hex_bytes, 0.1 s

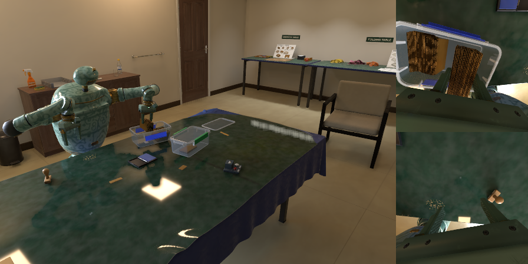R -705 607 1390, 0 100 -1, -38 -1 -93, 84. L -366 648 1796, -11 99 -8, -83 -13 -55, 48. Base. Camera 800, -1 38 93, 100 1 0

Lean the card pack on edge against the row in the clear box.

8008008008008008003CD8057CD8C78008008009CF800800800
